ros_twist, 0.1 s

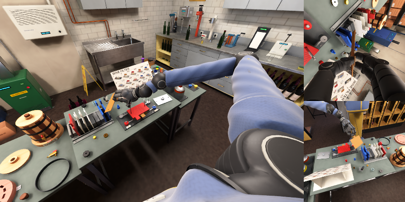R 755 -131 268, 69 50 -53, 18 59 79, 0, tips 0 -10 175, 15 9 178, -15 10 178. Base. Camera 129 -49 778, 65 -36 -67, -49 -87 0

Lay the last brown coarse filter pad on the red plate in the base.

twist: {linear: {x: -0.054, y: -0.122, z: -0.036}, angular: {x: 0.48, y: -0.33, z: -0.40}}
gripper: {position: 0.000}
thumb: {thumb_x: 0.000, thumb_y: 0.000, thumb_z: 0.000}
index: {index_x: 0.000, index_y: 0.000, index_z: 0.000}
middle: {middle_x: 0.000, middle_y: 0.000, middle_z: 0.000}
cmd_vel: {linear: {x: 0.000, y: 0.000}, angular: {z: 0.00}}
